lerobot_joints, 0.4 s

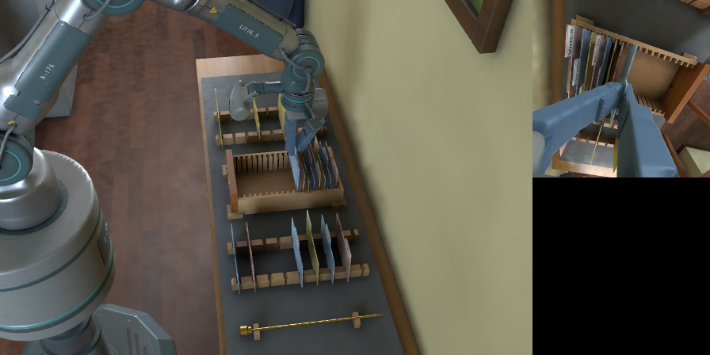R joints 2 35 94 3 51 -86, 611 -8 142, -1 4 -100, -99 13 2, 1. Torso joints 221. Base. Camera 305 -898 1041, 18 66 -73, 97 -26 1
{"j1.pos": 1.7, "j2.pos": 34.9, "j3.pos": 94.2, "j4.pos": 2.7, "j5.pos": 51.4, "j6.pos": -86.1, "grip.pos": 1, "t1.pos": 221.1, "forward.pos": 0.0, "left.pos": 0.0, "turn_left.pos": 0.0}

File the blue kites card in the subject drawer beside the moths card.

{"j1.pos": 0.9, "j2.pos": 37.2, "j3.pos": 94.7, "j4.pos": 0.6, "j5.pos": 48.8, "j6.pos": -83.9, "grip.pos": 0, "t1.pos": 221.1, "forward.pos": 0.0, "left.pos": 0.0, "turn_left.pos": 0.0}
